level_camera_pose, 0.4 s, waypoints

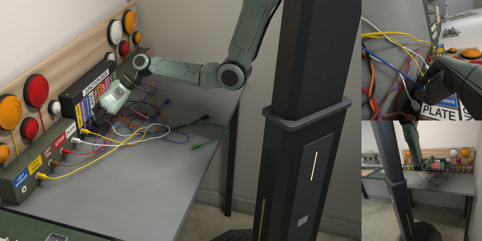R -308 821 1303, -60 77 22, -34 1 -94, 1, tips 20 41 148, 22 68 150, 8 54 76, -13 52 67. Base. Camera 880, -1 54 84, 100 1 0
R423705576440577522466501406001t500500500i500500500m500500500r500500500 B500500500

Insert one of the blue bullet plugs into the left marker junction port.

R422707576440577522465500406000t504519494i504483494m500499500
